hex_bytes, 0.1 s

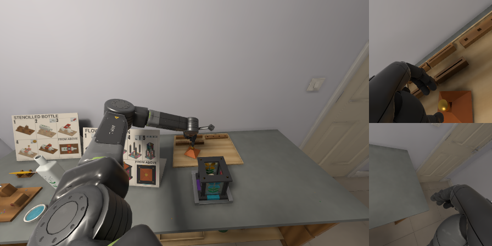R 376 109 113, 0 100 0, 70 0 72, 96, tips 15 -12 123, 21 106 124, 4 106 125, -13 107 122, -28 104 102. L 37 523 583, 0 100 0, 3 0 -100, 38, tips 15 -20 124, 24 -73 126, 6 -73 125, -10 -40 67, -22 -39 59. Base. Head 44 31. Camera 630, -1 54 84, 100 2 0

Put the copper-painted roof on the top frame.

8008008008008008000008008008008008008008008008008008008008008008008007FF8698008008009B1800800800800800800800800800800800800800800800800800800800800
